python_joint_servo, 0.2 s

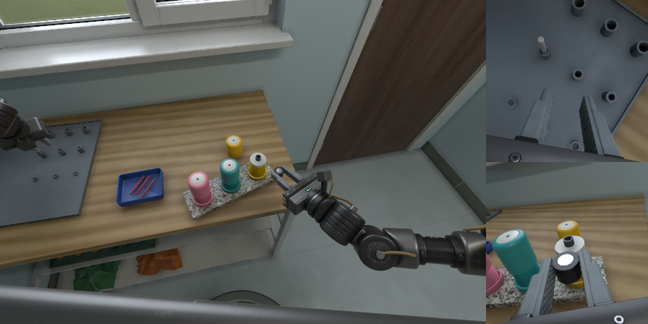R joints 40 41 -98 119 39 -29 -143, 490 -76 138, 76 61 -23, 63 -78 0, 27. L joints 90 64 -119 69 -46 -9 133, 563 683 118, 33 29 -90, 59 -81 -4, 30. Torso joints 786. Base. Camera 123 5 692, 58 4 -81, 6 -100 0
right.servo_j([0.697, 0.715, -1.714, 2.069, 0.686, -0.505, -2.494])
right.gripper.move(0.027)
left.servo_j([1.572, 1.123, -2.073, 1.201, -0.796, -0.164, 2.314])
left.gripper.move(0.030)
torso.move(0.786)
base.move(0.000, 0.000, 0.000)

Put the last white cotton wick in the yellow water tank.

right.servo_j([0.695, 0.715, -1.714, 2.066, 0.687, -0.502, -2.494])
right.gripper.move(0.000)
left.servo_j([1.518, 1.097, -2.057, 1.039, -0.727, -0.137, 2.353])
torso.move(0.787)
